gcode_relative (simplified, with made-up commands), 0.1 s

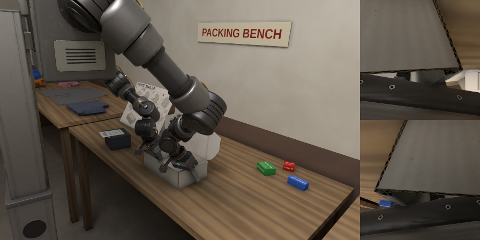R 463 -106 23, 50 -16 -85, -14 96 -26, 27. L 426 145 25, 45 28 -85, -14 96 24, 25. Base. Camera -97 -848 583, 51 80 -32, 85 -53 4

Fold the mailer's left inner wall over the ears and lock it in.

T1 G91 G1 X0.0 Y0.0 Z0.0 A0.0 B0.0 C0.0 S24.0
T2 G91 G1 X0.5 Y0.0 Z-0.8 A0.0 B0.0 C0.0 S23.6
